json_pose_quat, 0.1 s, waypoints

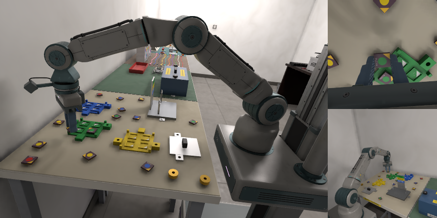R 706 133 51, 0 1 -100, 68 -73 -1, 27. Camera 402 645 393, 2 -90 -43, -99 -7 10
{"arm": {"position": [0.706, 0.133, 0.051], "rotation": [0.004, -0.930, -0.367, -0.001], "gripper": 0.027}}

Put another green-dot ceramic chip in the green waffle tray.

{"arm": {"position": [0.708, 0.098, 0.046], "rotation": [0.002, -0.996, -0.090, 0.000], "gripper": 0.023}}
